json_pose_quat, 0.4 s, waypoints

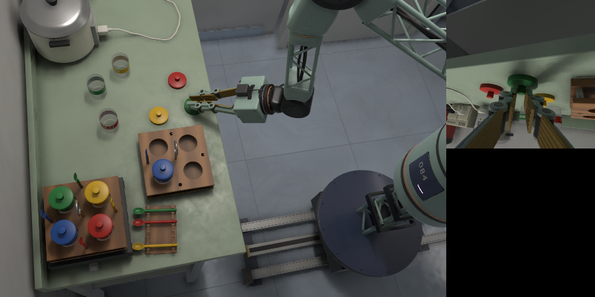R 776 -379 41, 77 -37 -53, 44 90 0, 16. Camera 966 273 1267, -18 -36 -92, -97 20 12
{"arm": {"position": [0.776, -0.379, 0.041], "rotation": [0.475, 0.195, 0.851, -0.109], "gripper": 0.016}}

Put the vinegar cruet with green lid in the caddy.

{"arm": {"position": [0.777, -0.380, 0.051], "rotation": [0.476, 0.195, 0.850, -0.110], "gripper": 0.008}}
